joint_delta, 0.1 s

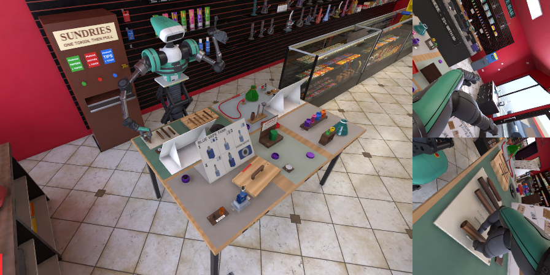R joints 18 67 -33 57 125 -67 -136, 405 -512 19, 36 -1 -93, 2 100 0, 7, tips 15 30 125, 15 61 126, 7 44 73, -10 40 64, -21 39 58. L joints 58 29 3 132 44 -88 121, 449 179 687, 56 -82 14, -83 -53 18, 96, tips 15 12 123, 21 -106 124, 4 -106 125, -13 -107 122, -28 -104 102. Torso joints 332. Base. Camera 1730 -935 1136, -61 46 -65, 62 79 -2

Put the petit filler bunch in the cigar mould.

R480537514548516505526493t500503499i500497500m500500499r500500500l500501499 L500500501500500500500500 B500500500
